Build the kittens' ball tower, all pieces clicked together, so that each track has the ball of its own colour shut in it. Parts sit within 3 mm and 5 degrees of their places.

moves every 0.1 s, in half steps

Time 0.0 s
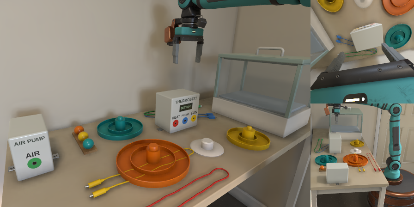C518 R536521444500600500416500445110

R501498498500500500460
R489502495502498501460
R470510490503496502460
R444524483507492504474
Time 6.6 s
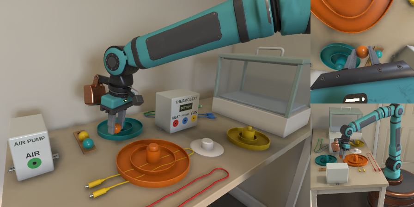C518 R474574392488599507452500412034

R573502454486494478500
R550502470492496484500
R528500484495498491500
R512498494497500495500
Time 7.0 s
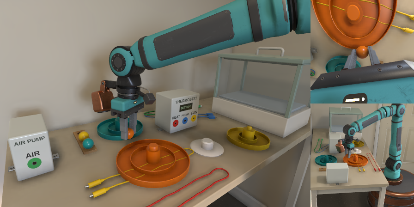C518 R484574385499600501454500411034

hold
hold
hold
R503512496
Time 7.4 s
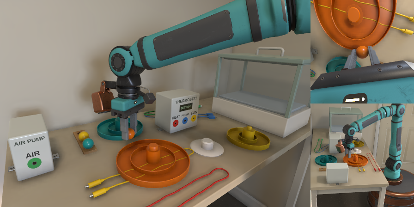C518 R484574385500600500454500411034

R500528496
R500546496
R501552497
R504546498
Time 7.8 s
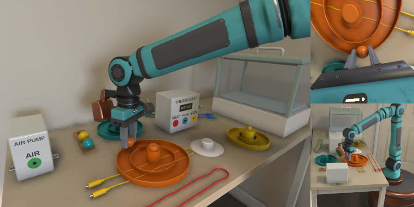C518 R484582385500600500454500411034

R504534498
R502520499
R502510499
R503504501
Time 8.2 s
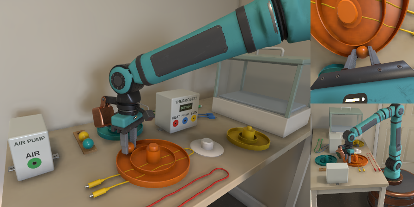C518 R484586384500600500454500411034

R503500501500500500510
hold
hold
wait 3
R504480498
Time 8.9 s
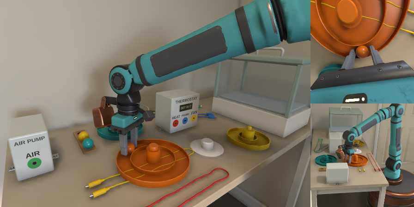C518 R484587385500600500454500411044

R503464501
R497452508500498500500
R490452521500494500500
R480450544500490500500
